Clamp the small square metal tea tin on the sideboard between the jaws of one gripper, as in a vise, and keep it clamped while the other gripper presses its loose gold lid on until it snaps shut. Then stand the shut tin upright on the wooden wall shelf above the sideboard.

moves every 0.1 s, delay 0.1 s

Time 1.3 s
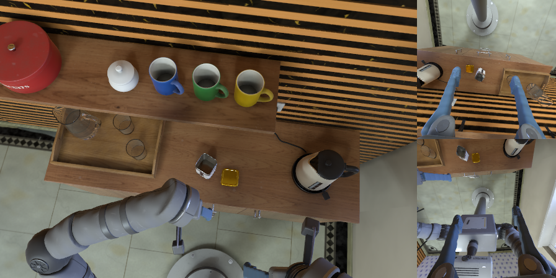C575 R539679224500600500600500496124e577659165 L485728259500600500402500518124e410693234

hold
R500503502500499500500 L500503501499499498500
R500509505500496501500 L500506502497498496500
R500519511500492502500 L499515504494495491500
R500530517501488503500 L499523507491492485500
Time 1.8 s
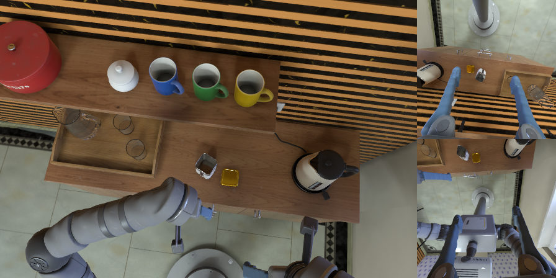C575 R538680224500600500600500499124e578660166 L485729259503600499401503517124e410694235

R500542523501483505500 L499533510487488478500
R499552529502480506500 L499539513484485473500
R499558532502477507500 L499544514482483470500
R499561533503477507500 L500545515482481469500
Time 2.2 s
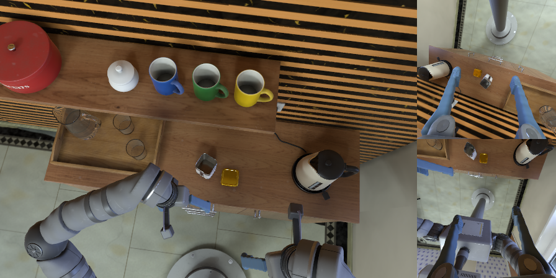C575 R539694232495600501598505517124e591666176 L485740262527595487404527502124e400710240

R498562532503477507500 L500545515482480469500
R498562532504478507500 L501545515482479470500
R499563532504479507500 L502545516482478471500
R499563532504479507500 L502545517483476472500
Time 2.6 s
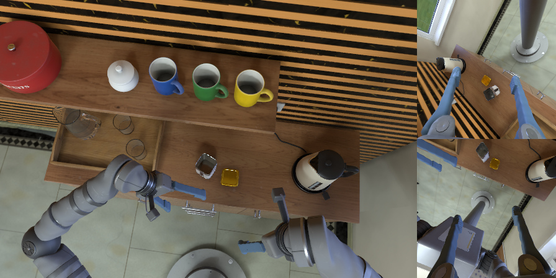C575 R538714243487599502590511542124e603677187 L485755267561577479421555474124e384735238

R499563532504480507500 L503544518483474473500
R499563532504481507500 L503545518484473474500
R499563532504482507500 L504545519484471475500
R499563531505482507500 L504546519485470477500
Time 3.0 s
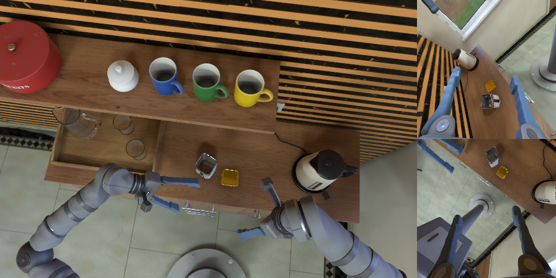C575 R538735253479598502577515562124e611690197 L486769273585551487452567443124e372753227

R499563531505483507500 L504546520484468479500e479521464
R499563530506483507500 L504547520484467481500e484517470
R499563531506484506500 L504547521483466483500
R499563531506485506500 L504547521483466485500
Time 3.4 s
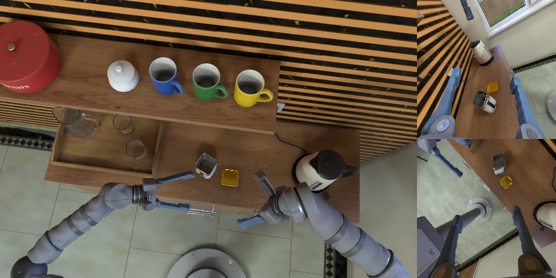C575 R537755263471596502562517576124e617703205 L488784279595529512491561421124e365761215

R499563531506485507500 L504547521482466486500
R498564530506486507500 L504547521481467486500
R498564530507487507500 L505547521480467486500
R498564530507487507493e502541515 L504547521480467487500
